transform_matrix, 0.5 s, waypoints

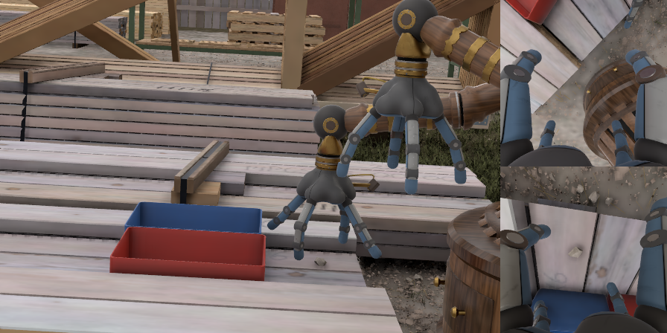R 520 -296 151, 1 0 -100, 60 80 1, 162, tips 0 -92 179, 141 0 162, 0 90 179, -143 0 160. L 406 12 393, 0 0 -100, 0 -100 0, 195, tips 0 110 179, 110 0 179, 0 -110 179, -110 0 179. Camera 670 1546 702, 1 -98 -20, -100 -2 5
right matrix: -0.802 0.597 0.007 0.520 0.597 0.802 0.002 -0.296 -0.005 0.005 -1.000 0.151; gripper: 0.162; thumb: 0.000 -0.092 0.179; index: 0.141 0.000 0.162; middle: 0.000 0.090 0.179; ring: -0.143 0.000 0.160
left matrix: 1.000 0.000 -0.002 0.406 0.000 -1.000 0.002 0.012 -0.002 -0.002 -1.000 0.393; gripper: 0.195; thumb: 0.000 0.110 0.179; index: 0.110 0.000 0.179; middle: 0.000 -0.110 0.179; ring: -0.110 0.000 0.179

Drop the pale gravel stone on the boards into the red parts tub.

right matrix: -0.802 0.597 0.007 0.520 0.597 0.802 0.001 -0.302 -0.005 0.005 -1.000 0.147; gripper: 0.130; thumb: 0.000 -0.078 0.179; index: 0.146 0.000 0.157; middle: 0.000 0.069 0.179; ring: -0.146 0.000 0.157
left matrix: 1.000 0.000 -0.002 0.406 0.000 -1.000 0.002 0.012 -0.002 -0.002 -1.000 0.394
